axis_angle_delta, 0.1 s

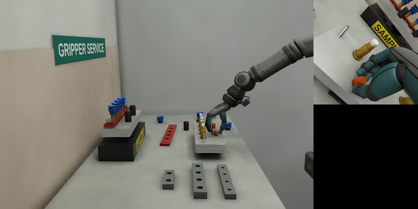R 504 -106 78, 0 0 -100, 100 0 0, 16, tips 12 25 105, 21 53 105, 5 53 105. Base. Camera 626 1023 413, 9 -98 -20, -100 -9 -3

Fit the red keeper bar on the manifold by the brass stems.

position: 0.0 0.0 0.9; gripper: 2.6; thumb: 0.0 -0.5 0.0; index: -0.1 0.5 0.0; middle: 0.0 0.5 0.0
base: 0.0 0.0 0.0
